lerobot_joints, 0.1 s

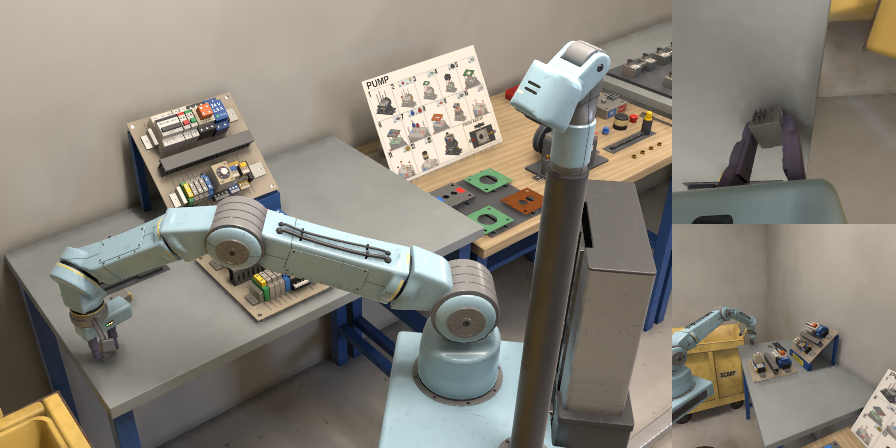R joints -8 64 -9 53 -12 74 14, 747 55 28, 0 0 -100, 56 83 0, 27. Torso joints 529. Base. Camera 60 1122 1089, 16 -82 -55, -98 -18 -3
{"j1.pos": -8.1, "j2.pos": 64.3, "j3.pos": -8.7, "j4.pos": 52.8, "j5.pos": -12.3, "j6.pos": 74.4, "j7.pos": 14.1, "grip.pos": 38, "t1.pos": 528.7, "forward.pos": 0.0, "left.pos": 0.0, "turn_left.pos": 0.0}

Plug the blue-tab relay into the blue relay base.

{"j1.pos": -8.7, "j2.pos": 61.4, "j3.pos": -9.0, "j4.pos": 57.4, "j5.pos": -11.4, "j6.pos": 72.4, "j7.pos": 15.9, "grip.pos": 0, "t1.pos": 528.6, "forward.pos": -0.1, "left.pos": -0.1, "turn_left.pos": 0.0}
